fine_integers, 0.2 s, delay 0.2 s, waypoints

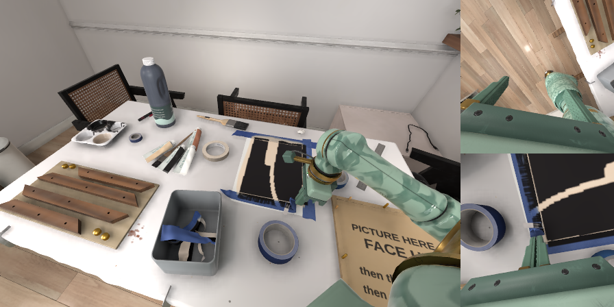R 349 -358 802, 10 10 -99, 74 -68 0, 2. L 386 432 1091, 0 0 -100, 0 -100 0, 110. Base. Head -29 44. Camera 185 -39 1271, 63 -35 -69, -48 -88 0
34868,-35825,80181,-28195,-12385,-2056,155,38579,43244,109081,-31399,3,-10,11000,0,0,0,-4984,7640

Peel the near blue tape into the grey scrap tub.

36503,-33938,81488,-28173,-12371,-2088,0,38571,43243,109066,-31417,-8,18,11000,-27,-9,-1,-4986,7639
